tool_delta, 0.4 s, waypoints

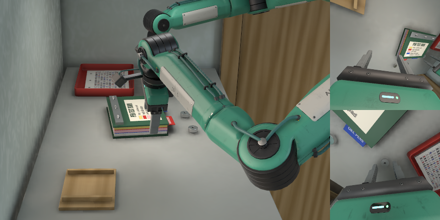R -13 621 1668, 0 100 -1, -93 0 38, 45. L -20 546 1248, -7 93 37, -18 -38 91, 75. Base. Camera 668, 1 39 92, 100 -3 0

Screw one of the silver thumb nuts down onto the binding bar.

R498499531 L500499500 B500500500
